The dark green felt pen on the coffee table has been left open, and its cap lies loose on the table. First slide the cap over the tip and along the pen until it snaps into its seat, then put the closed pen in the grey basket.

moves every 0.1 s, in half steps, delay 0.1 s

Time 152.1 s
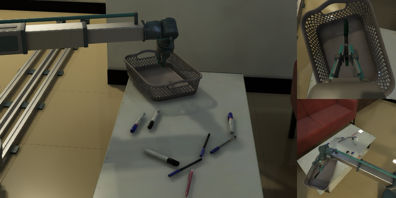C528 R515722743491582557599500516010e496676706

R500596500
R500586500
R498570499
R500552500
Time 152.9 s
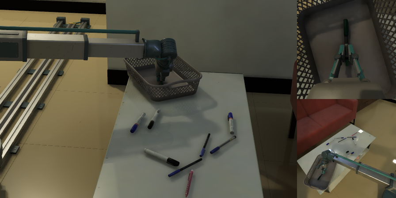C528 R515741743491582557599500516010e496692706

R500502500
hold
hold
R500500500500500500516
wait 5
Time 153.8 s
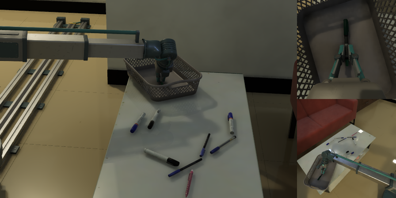C528 R515741743491582557599500516010e496692706

hold
hold
hold
hold
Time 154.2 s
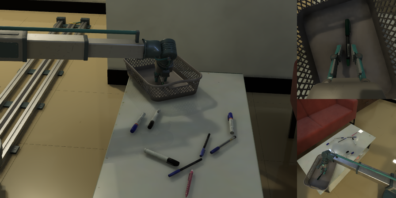C528 R515741743491582557599500516026e496692706

R500492500
R500478500
R500454500
R500428500
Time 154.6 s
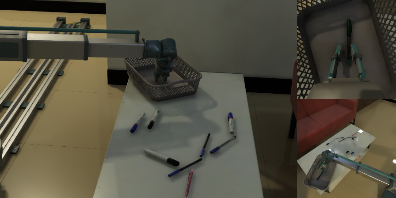C528 R515740743491582557599500516026e496691706

R500404500500500500540
R500386500500500500540
R500380500500500500540
R500380500502500501540
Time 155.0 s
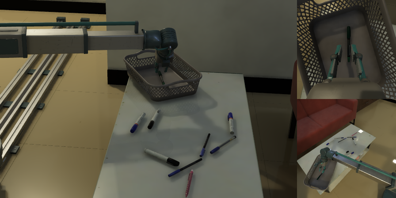C528 R515728743491582556599500516028e496680706

R500394500502500501540
R500416500502500501530
R500442500
hold
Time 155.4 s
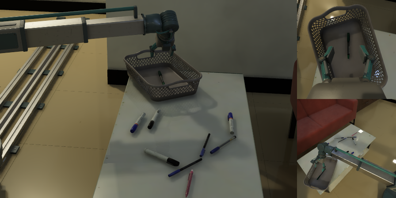C528 R515710743491582557599500516078e496665706

R500486500
hold
hold
hold
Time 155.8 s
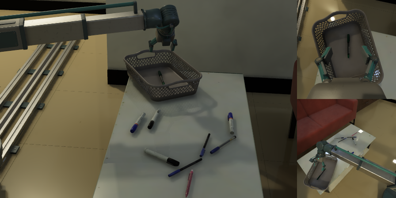C528 R515706743491582557599500516081e496661706

hold
hold
hold
hold
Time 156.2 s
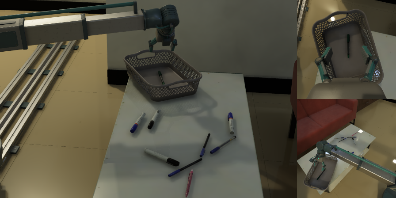C528 R515706743491582557599500516081e496661706

hold
hold
hold
hold
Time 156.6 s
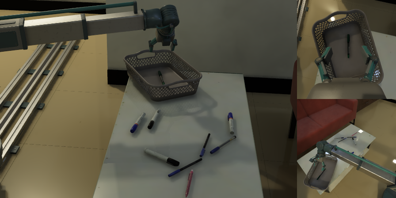C528 R515706743491582557599500516081e496662706

done
